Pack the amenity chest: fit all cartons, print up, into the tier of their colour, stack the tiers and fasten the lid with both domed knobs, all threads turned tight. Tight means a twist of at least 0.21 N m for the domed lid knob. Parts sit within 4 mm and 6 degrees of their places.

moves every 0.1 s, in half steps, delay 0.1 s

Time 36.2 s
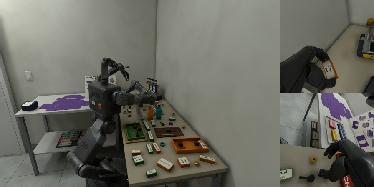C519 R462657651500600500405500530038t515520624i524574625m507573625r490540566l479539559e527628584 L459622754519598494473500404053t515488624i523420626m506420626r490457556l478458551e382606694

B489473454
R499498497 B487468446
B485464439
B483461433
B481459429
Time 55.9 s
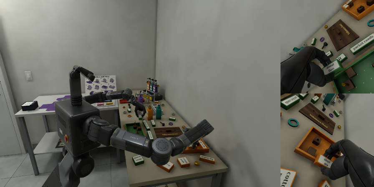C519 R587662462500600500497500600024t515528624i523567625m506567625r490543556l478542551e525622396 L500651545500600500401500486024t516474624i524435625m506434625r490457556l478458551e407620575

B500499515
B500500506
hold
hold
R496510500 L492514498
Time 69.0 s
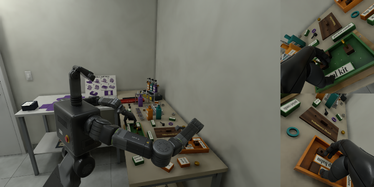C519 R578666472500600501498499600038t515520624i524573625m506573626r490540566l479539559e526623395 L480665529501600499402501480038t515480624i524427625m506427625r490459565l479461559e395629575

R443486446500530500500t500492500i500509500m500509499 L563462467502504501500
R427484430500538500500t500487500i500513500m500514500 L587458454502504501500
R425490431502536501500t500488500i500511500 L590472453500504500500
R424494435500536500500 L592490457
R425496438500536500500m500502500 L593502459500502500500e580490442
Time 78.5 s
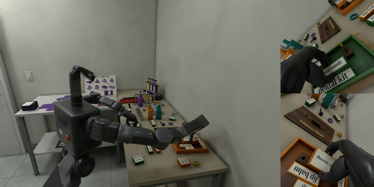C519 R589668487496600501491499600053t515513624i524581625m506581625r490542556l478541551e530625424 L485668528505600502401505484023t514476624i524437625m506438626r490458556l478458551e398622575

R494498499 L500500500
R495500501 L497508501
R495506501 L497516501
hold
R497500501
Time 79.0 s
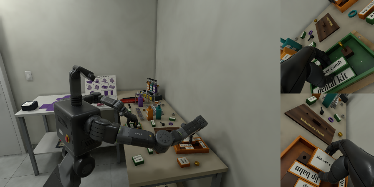C519 R589670487499600501491499600053t515513624i524581625m506581625r490542556l478541551e530627421 L485670528501600501401501484023t514476624i524437625m506438626r490458556l478458551e399622575

hold
hold
Rt500506500i500497500m500497500 Lt500494499i499503499m500503499
Rt500499500i500499500m500499500 Lt499500500i500501500m500501500
Ri500501500m500501500 Lt500501500i500499500m500499500
Rt500499500i500502500m500502500 Lt500501500i500498500m500498500
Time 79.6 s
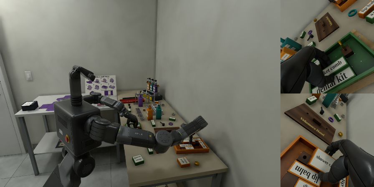C519 R589670487499600501491499600056t515511624i524581625m506581625r490542556l478541551e530627421 L485670528501600501401501484026t514478625i524437625m506437626r490458556l478458551e399622575

Rt500499500i500503500m500503500 Lt500502500i500497500m500498500
Rt500498500i500503500m500503500 Lt500503500i500497500m500497500
Rt500495500i500505500m500507500r500499504l500499501 Lt501506499i500492500m500491499r500500503l500501503
Rm500507500l501498505 Lr500501504
Rm500503500r501497504l500499504 Lt501502500r500502507l501502506
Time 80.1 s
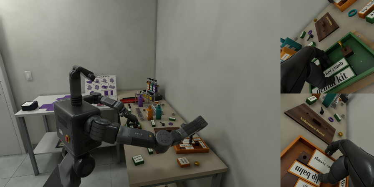C519 R589670487499600501491499600063t515508624i524586625m506586625r490542557l478541551e530627421 L485670528501600501401501484034t514481624i524432625m506432626r490458557l478459552e399622575

Rt500499500r500499505l500499502 Lt500498500l500501503
R486488496r500500504l500500502 L497484501t500496500r500500504l500500503
R463474492501498498500r500501503 L496456502t500497500r500500502l500500502
R458470489501496498500r500500502 L495446504r500500502
R470478492r500500502l501500502 L496464502r500500502l501500501
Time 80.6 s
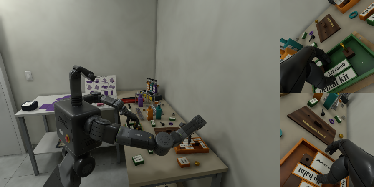C519 R585668486500600501490499600069t515505624i524588625m506589625r490540564l478540557e530628417 L485665528501600501401501484038t515480624i524427625m507426625r490460564l478460558e399620575

L497488501l501500501
R497498501499500502500l500500502
R499498502
Ll500501501
Rl501499501
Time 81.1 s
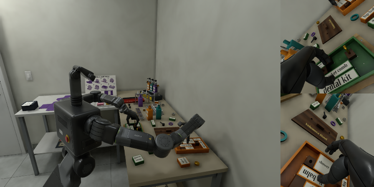C519 R583666486499600501490499599069t515505624i524588625m506589625r490540566l478540559e529628414 L485663529501600501401501484038t515480624i524427625m507426625r490460566l479460559e399618576

hold
R498496499
L498498499
hold
R497496501
L496498500
hold
R490496497t500497500i500503500m500503500 L495492504
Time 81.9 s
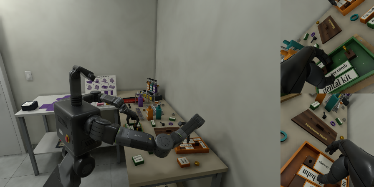C519 R583666486499600501490499599069t515505624i524588625m506589625r490540566l479539560e529628414 L485663528501600501401501484038t515480624i524427625m507426625r490460566l478461560e399618575

R453490489501496498500t500492500i500509500m500508500 L494460522499498502500
R411486478501492498500t500487500i500514500m500513501e483498414 L492428546499496502500e475454515
R382486473498488499500t500489499i499509500m500511500 L486424575500496500500e458454517
R375492471497488501500i499505499 L481446596500496500500e442472520
R376496474499488502500 L481474612500494500500e439492518
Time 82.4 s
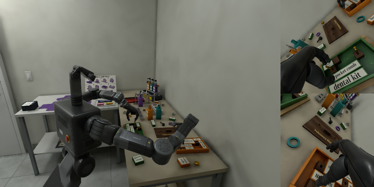C519 R569664482501600501485499599094t515492624i524602626m506601626r490540566l479539560e527627400 L484652536500600501402500482038t515480624i524427625m507426625r490460566l478461560e395611578

R377498472501490503500 L482490619500494500500e441500514
R380498472499490502500 L483498617500496500500e445504512
R383498471499488502500 L481498616500496500500e451504509
R398498476499490502500 L481498616500494500500e455504506
R422498482501492503500 L480498618501494498500e466504503
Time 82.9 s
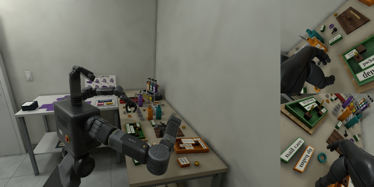C519 R540664475501600500476500597096t515491624i523603625m506603625r490540566l479539560e520621381 L480649565500600500402500478038t515480624i524427625m507426625r490460566l478461560e380611581

R455498490 L480502618500494500500e473504503
R483498497500498500500 L481506616500496500500e483506502
R497498501 L482514614500494500500e490508501
L482518614
L481530612500494500500
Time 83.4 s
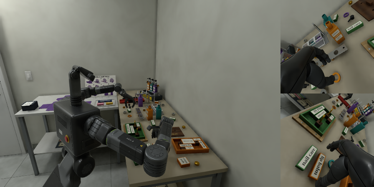C519 R530664473500600500472500596096t515491624i523603625m506603625r490540566l479539560e517617377 L475651594500600500404500474038t515480624i524427625m507426625r490460566l478461560e374612582

L483534608501494498500
L482542606
L483544601503496499500
L487538582502496501500
L489530563
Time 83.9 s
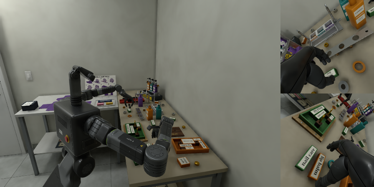C519 R530664473500600500472500596096t515491624i523603625m506603625r490540566l479539560e517617377 L471660621500600499405500470038t515480624i524427625m507426625r490460566l478461560e378617581

L492514534501498498500
L495504513501498498500
L497498501
hold
hold
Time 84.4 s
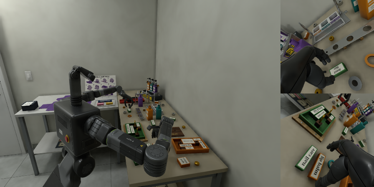C519 R530664473500600500472500596096t515491624i523603625m506603625r490540566l479539560e517617377 L470664630500600500405500468038t515480624i524427625m507426625r490460566l478461560e382619580

hold
hold
R498500499
hold
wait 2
R497514501 L498514499
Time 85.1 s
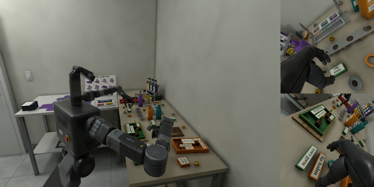C519 R530664473500600500472500596096t515491624i523603625m506603625r490540566l479539560e517617377 L470665630500600500405500468038t515480624i524427625m507426625r490460566l478461560e382619580

R497530501 L500530500
R497542501 L500542500
R498542499 L500540500e504512498
R498536499 L497536498
R497526498 L497524498
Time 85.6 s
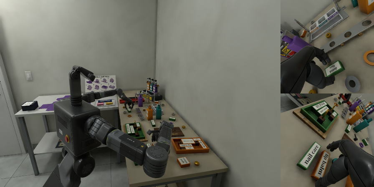C519 R530672473500600500472500596096t515491624i523603625m506603625r490540566l479539560e517619377 L470672630500600500405500468038t515480624i524427625m507426625r490460566l478461560e383622580

R497512498 L496514500
R498504499
hold
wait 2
Rt500508501i500493501m500495500 Lt500496500i500505500m500505500
hold
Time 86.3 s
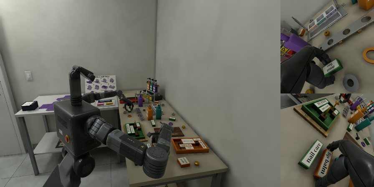C519 R530676473500600500472500596096t515491624i523603625m506603625r490540566l479539560e517620377 L470676630500600500405500468038t515480624i524427625m507426625r490460566l478461560e383623579

Rt500507500i500494500m500495500 Lt500496500i500505500m500505500
Rt500499500i500501500m500495500 Lt500496500i500505500m500505500
Rt500499500m500495500 Li500505500m500505500
Rt500505501i500498500m500499500 Lt500499500i500505500m500505500
Rt500512501i500494500m500499500r500500499l500501498 Lt500498500i500501500m500501500
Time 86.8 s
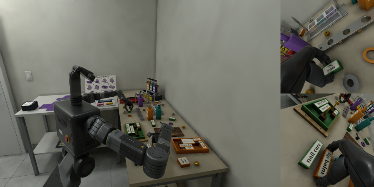C519 R530676473500600500472500596088t515495624i523599625m506596625r490540566l479539560e517620377 L470676630500600500405500468026t515475624i524434626m507434625r490460566l478461560e383623579

Rt500516501i500493500m500497500r500500497l500500497 L498498499t500492498i499502499m500501499r500500498l501499498
Ri500493501m500494500 Lt501487497i499503498m500503498r500500497
Rr500500497l501500497 Li499504498r500500497l501500497
R500482500500502500500m500493501r500500497 L498484499i499506499m499506498r500500497l501500497
R507454500r500500497l501501498 L498458499r500500497
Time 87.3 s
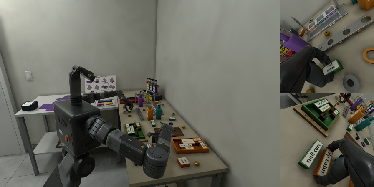C519 R530676473500600500472500596083t515499624i524597625m507598625r490540563l479539557e517620377 L470676630500600500405500468024t515474624i524434625m507434625r490460564l479461558e383623579

R530430501500506500500r500500497l500500498 L499430495500492500500r500500497l500500498
R560426500500512500500 L499416486500478500500r500500497l500500498
R587440502500516500500r500501497l500500498 L501416470500466500500
R605462503500516500500 L507424453500462500500r500499497l500499498
R614484506500516500500 L508440435500462500500
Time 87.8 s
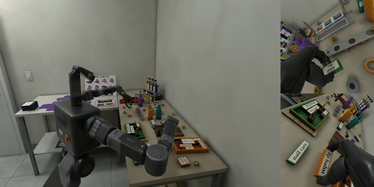C519 R540662473500600500479500598083t515499624i524597625m507597626r490540559l479539553e519619379 L470660627500600500410500456024t515474624i523435626m506435625r490460559l479461554e379616581

R617498506500516500500t501512501r499501499l500501499 L509460422500462500500e489466503
R595512504501514498500 L508476414500460500500r500499498l500499498
R563532502499512497500 L510488411500460500500
R528538500r500501499l500501499 L509496408498460499500
R510524499499504497500 L510498407498460499500i500506498r499498499l500499500
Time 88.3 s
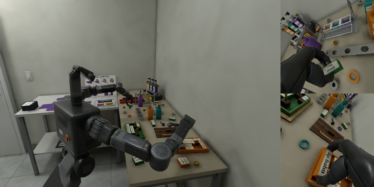C519 R566663475499600500492499600083t515499624i524597625m507597626r490541557l478541552e524625391 L473651608500600501430501429024t515474624i523435626m506435625r490458556l478459551e377609581

L509498408497462501500
L510498411499462502500
L510502411499460502500e561490487
L511508409500460500500e567494484
Re502496501 L510512411500460500500e570500479
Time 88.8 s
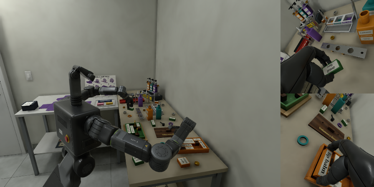C519 R567666475500600500494500600083t515499624i524597625m507597626r490542556l478541551e524626391 L476651588500600500454500411024t515474624i524435625m506435625r489457556l478458551e387608580

L510518411498462499500e572510475
L509522413498462499500e575504470
L509532413497462501500e578492465
L509534417499460502500e577480459
L510536420500460500500e578480453
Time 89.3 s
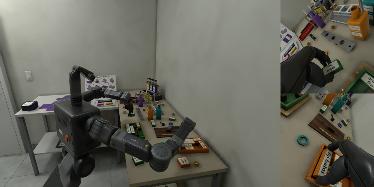C519 R567666475500600500494500600083t515499624i524597625m507597626r490542556l478541551e524626391 L479657563500600500489500401024t515474624i524435625m506435625r489457556l478458551e405608573

L506538427500464500500e568484454
L503534439500470500500e556488459
L503520460500478500500e540488468
L500510479
hold
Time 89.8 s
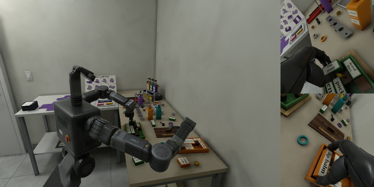C519 R567666475500600500494500600083t515499624i524597625m507597626r490542556l478541551e524626391 L482665548500600500516500401024t515474624i524435625m506435625r489457556l478458551e421604563

hold
hold
hold
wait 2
L499498502
hold
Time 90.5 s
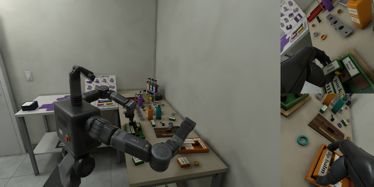C519 R567666475500600500494500600083t515499624i524597625m507597626r490542556l478541551e524626391 L482666546500600500519500402024t515474624i524435625m506435625r489457556l478458551e421604563

hold
hold
R496498500503498499500t500512501i499492501r500501499 L497500501499500502500
R495498497 L499500502500498504500e511486490
R495502497 L501500503499498506500e512482488
R497506498 L501500503500500507500e513480486
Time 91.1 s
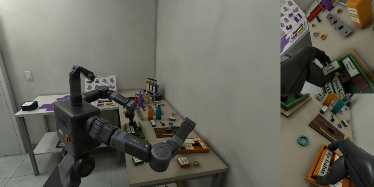C519 R567667475500600501493499600083t515499624i523596625m507597626r490543556l478541551e523626390 L482667547498600500519500402024t515474624i524435625m506435625r489457556l478458551e422603562

R497510501 L499506502500500504500
R497512501 L497512501
R496510500
R497506498 L497502501
R498502496 L502498501
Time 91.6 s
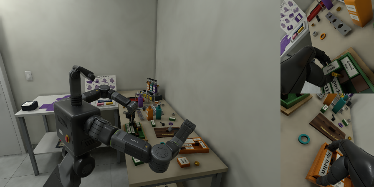C519 R567669474500600501493499600083t514499624i523596625m507597626r490543556l478541551e523626390 L482668547495600499519500402024t515474624i524435625m506435625r489457556l478458551e423602561

L504498500
hold
L497498501501500498500
L493502500501500494500
L493504500503500488500
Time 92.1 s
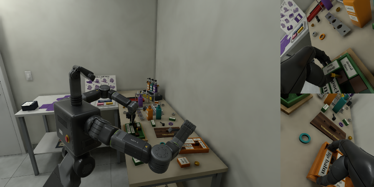C519 R567670474500600501493499600083t515499624i523596625m506597626r490543556l478541551e523626390 L483669547495600500519501402024t515474624i524435625m506435625r489457556l478458551e424602560

L492502498
L494500499500500496500
L496502500
L497504501
hold
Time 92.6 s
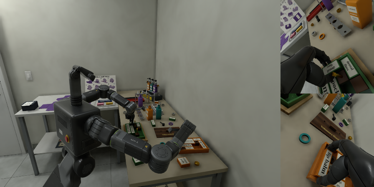C519 R567670474500600501493499600083t515499624i523596625m506597626r490543556l478541551e523626390 L483670547501600501519501402024t515474624i524435625m506435625r489457556l478458551e422603562

L498500499
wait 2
R497498501t500506501i500496501m500497500 Lt500495499i499503499m500502499
Rt500501500i500500501m500499500 Lt500501500i500501500m500501500
Rt500499500i500501500m500501500 Li500499500m500499500
Rt500499500i500502500m500502500 Lt500501500i500498500m500498500
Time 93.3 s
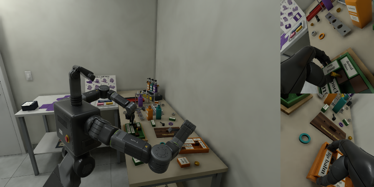C519 R567670474500600501493499600085t514497624i523597626m506597626r490543556l478541551e523627390 L483670547501600501519501402025t515475624i524435625m506435625r489457556l478458551e422603562

Rt500499500m500502500 Lt500501500i500497500m500497500
Rt500498500i500503500m500503500 Lt500502500i500496500m500496500
Rt500494500i500505500m500506500r500500503l500500502 Lt500504500i500492500m500493500r500502504l501502502
Rm500504500r500499504l500499503 Lt500503500i500491500m500492500l500501502
Rt501497500r500498507l501498506 Li500495500m500493501r500502507l500501504
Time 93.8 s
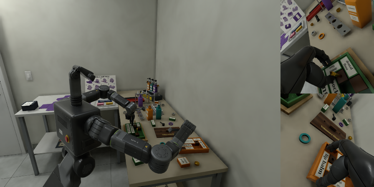C519 R567670474500600501493499600091t514494624i523601625m507600626r490543556l478541551e523627390 L483670547501600501519501402031t515477624i524432625m506431625r489457556l478458551e422603562

Li500500501m500499500r500500504l500501503
R498490496501504498500i500499500r500500503l500500503 L497484501r500500504l501502504
R497478489501514498500r500500502l500500502 L497460501m500502500l501501503
R496474486500516500500r500500502l500500502 L497454501r500500502l501501503
R496482491500510500500 L496470500r500500502
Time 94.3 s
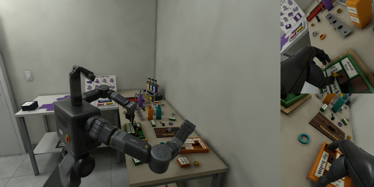C519 R567668473501600502496498600096t515490624i523603625m507604626r490541564l478540558e522625388 L483667547501600501519501402039t515480624i524427626m506426625r490459564l478461557e422602562

Rr500500502 Ll500500502
Rr500499501 Lr500501501
hold
R499496497500502500500t500504501i500495501m500498500 L498496499500504500500
R498492487500516500500t500510501i500490501m500493500 L501478498500516500500
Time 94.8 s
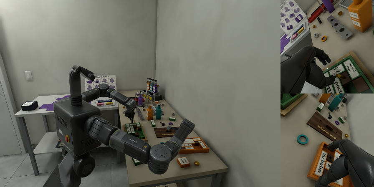C519 R567667472501600502501498600096t515490624i523603625m507604626r490540566l478540559e522624387 L483664547501600501519501402038t515480624i524427626m506426625r490460566l478461560e421600562

R499490474500530500500t500513500i500487500m500489499 L506460501500530500500e485464505
R497488466500538500500t500510500m500489500 L513448505501538498500e483460506
R497490466500538500500t500502500i500497500m500495500 L519450507500540500500
R499490467500538500500t500501500i500499500m500499500 L527458509498540499500
R500494468500538500500t500506500i500497500m500498500r500500499 L533466510498540499500
